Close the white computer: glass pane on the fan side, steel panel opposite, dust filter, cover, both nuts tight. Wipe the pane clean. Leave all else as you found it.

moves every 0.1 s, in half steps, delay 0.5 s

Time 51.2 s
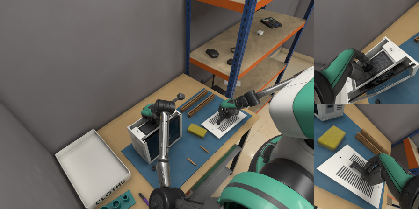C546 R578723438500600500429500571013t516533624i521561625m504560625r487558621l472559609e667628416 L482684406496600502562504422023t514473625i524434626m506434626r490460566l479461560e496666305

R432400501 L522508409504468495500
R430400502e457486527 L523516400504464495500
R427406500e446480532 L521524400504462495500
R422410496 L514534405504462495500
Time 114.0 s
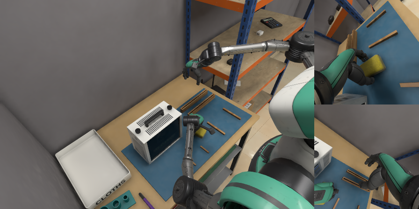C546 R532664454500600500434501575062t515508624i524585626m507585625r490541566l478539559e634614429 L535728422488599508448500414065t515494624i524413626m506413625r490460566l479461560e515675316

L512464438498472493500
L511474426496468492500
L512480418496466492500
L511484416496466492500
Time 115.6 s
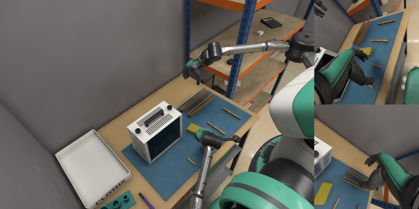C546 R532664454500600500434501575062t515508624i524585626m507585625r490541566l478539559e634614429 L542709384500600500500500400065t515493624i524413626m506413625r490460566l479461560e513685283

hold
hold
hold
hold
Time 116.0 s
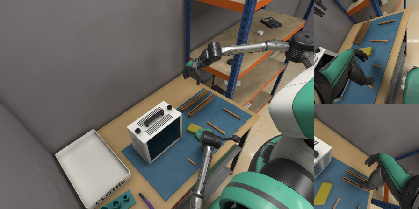C546 R532664454500600500434501575062t515508624i524585626m507585625r490541566l478539559e634614429 L542709384500600500500500400065t515493624i524413626m506413625r490460566l479461560e513685283

hold
hold
hold
hold
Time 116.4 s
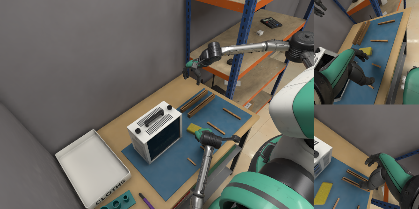C546 R532664454500600500434500575062t515508624i524585626m507585625r490541566l478539559e634614429 L542709384500600500500500400065t515493624i524413626m506413625r490460566l479461560e513685283

done
